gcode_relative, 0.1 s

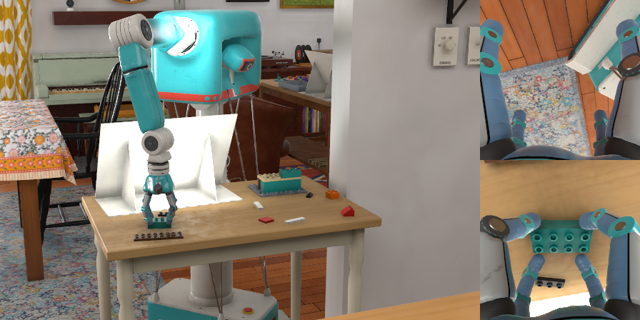R 171 -614 767, -1 0 -100, -97 24 1, 55, tips 0 -35 123, 34 0 123, 0 34 123, -35 0 123. L -132 349 475, 7 -3 -100, 97 -22 8, 126, tips 0 73 123, 73 0 123, 0 -73 123, -73 0 123. Base. Camera 1118 -2085 1339, -42 88 -23, 90 43 0

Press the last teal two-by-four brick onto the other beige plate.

T1 G91 G1 X0.0 Y0.0 Z0.0 A0.0 B0.0 C0.0 S55.2
